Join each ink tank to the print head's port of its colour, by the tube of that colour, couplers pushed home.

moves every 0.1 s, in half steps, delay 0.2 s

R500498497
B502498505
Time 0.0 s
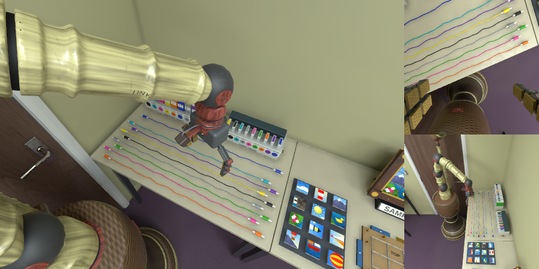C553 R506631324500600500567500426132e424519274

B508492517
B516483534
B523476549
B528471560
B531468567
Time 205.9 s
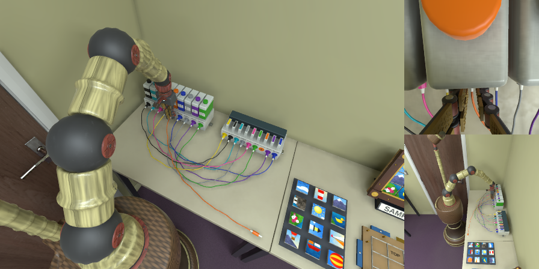C553 R459707435504600508590500456013e449564354

hold
hold
R499496494500500500500
hold
hold
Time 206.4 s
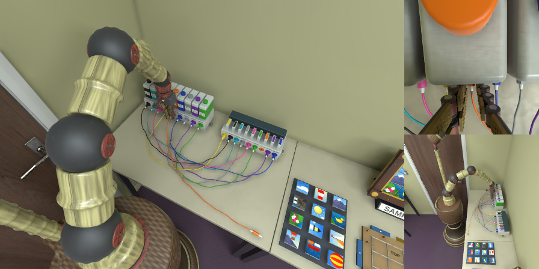C553 R459707434504600508590500456021e449564353

R500484491
R501462477500502500500
R509448457500510500500
R524448433500518500500
R539462419500524500500
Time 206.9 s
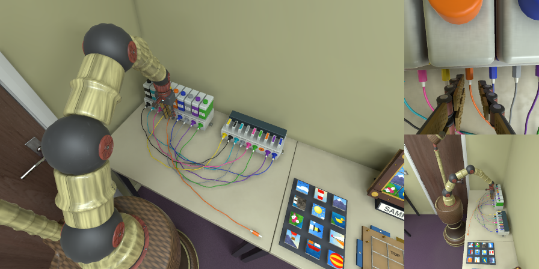C553 R460701430504600508589500453024e449558348

R551478412500528500500
R559492411498528501500
R562498411498528501500
R562500411497530499500
R561498410499530498500
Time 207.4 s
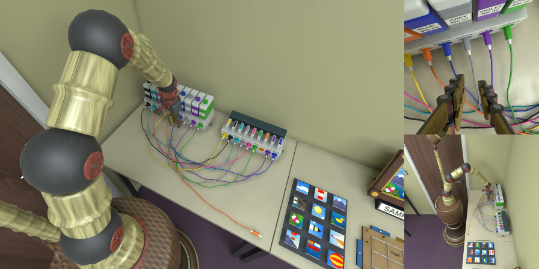C553 R475696405506600507573501431024e455547335

R559498411499528498500
R559498411497528499500
R561498410497528499500
R562498411499528498500
R562498411499528498500
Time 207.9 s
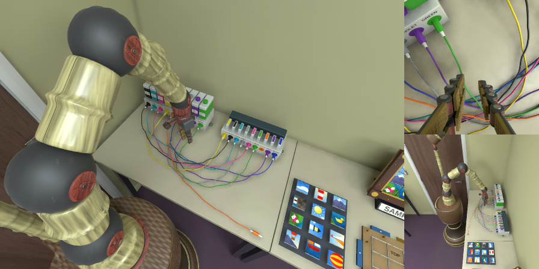C553 R489697384507600505554500416024e462542323

R561498410500528500500
R562498411500528500500
R561498410497528499500
R561500410497528499500
R562498411499530498500
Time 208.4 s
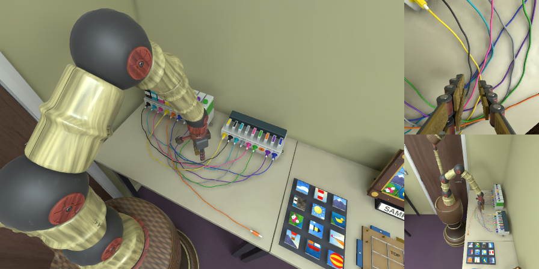C553 R508697358508600503528501404024e470539312

R562498411499530498500
R560498412497528499500
R560498412497528499500
R562498411497528499500
R562498411498528496500
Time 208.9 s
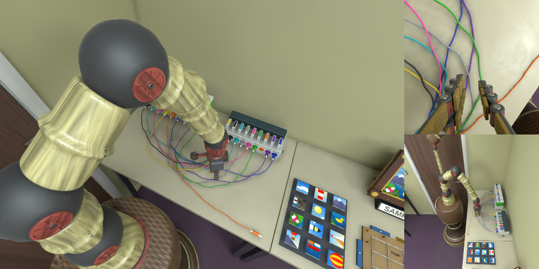C553 R524697335508600501502501400024e477538301

R561498410498528496500
R559498411497528499500
R560498412497528499500
R562500411497530499500
R560504412499530498500
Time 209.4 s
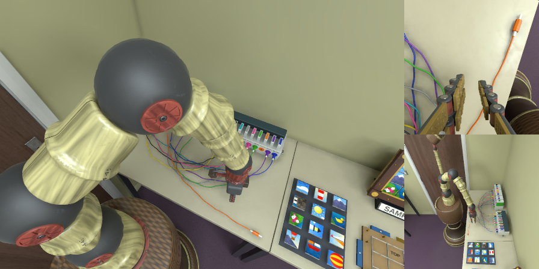C553 R539697314508600499478501402024e486538291

R560512415499528498500
R555520420497526499500
R546522433496522497500
R533520451496516497500
R518512470499510498500
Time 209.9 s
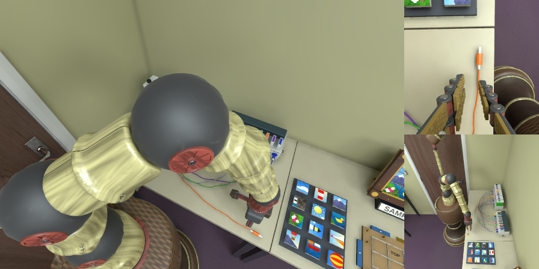C553 R555703292508600496453500412024e496543282

R509504486499506498500
hold
hold
hold
hold
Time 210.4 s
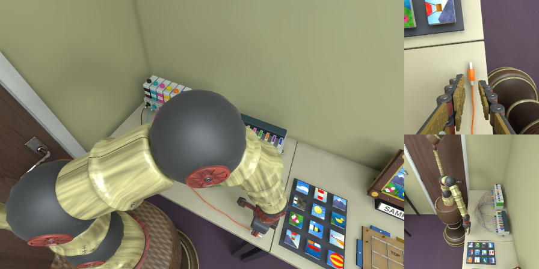C553 R557704289508600495450500413024e499545280

hold
R496496500
R494496501
hold
hold
hold
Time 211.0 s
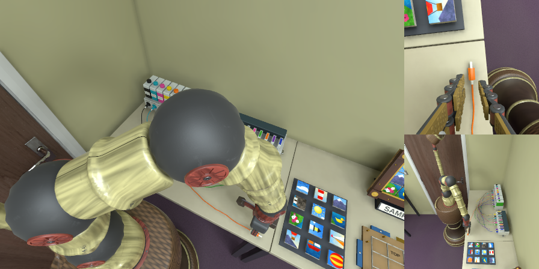C553 R556704289508600495450500413024e499545281

R500516500500498500500
R498536501
R497542499500498500500
R500534500
R497526499
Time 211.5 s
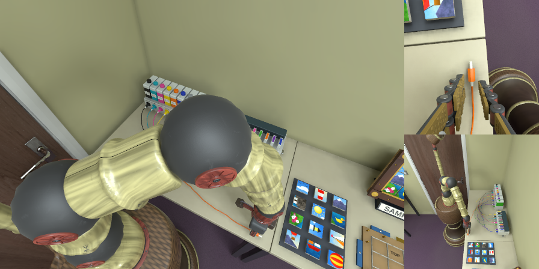C553 R557710289508600495451500413024e503549282

R496518497
R497508499
hold
hold
hold
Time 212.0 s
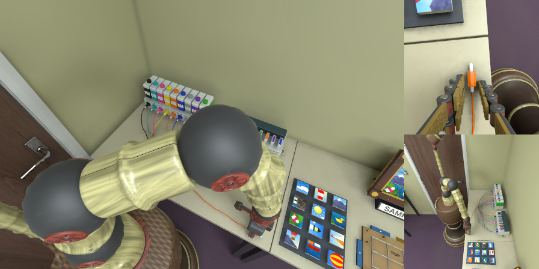C553 R556715289508600495451500413024e506552282

R499496498500498500476
hold
R497496499
hold
hold
hold
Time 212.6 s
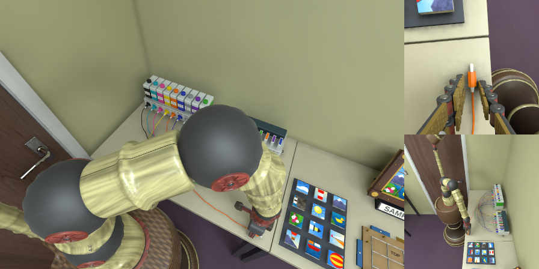C553 R557715289508600495452500412021e506552282

hold
hold
hold
hold
hold
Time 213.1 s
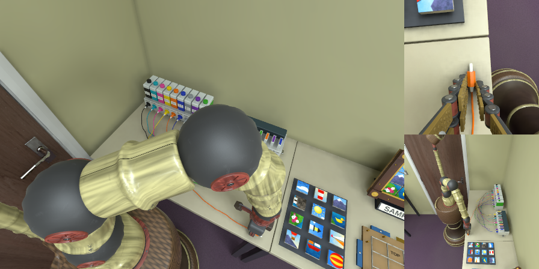C553 R557715289508600495452500412013e506552282

hold
R498484505499496498500
R502462517499488498500
R505448531500478500500
R506446542501468502500
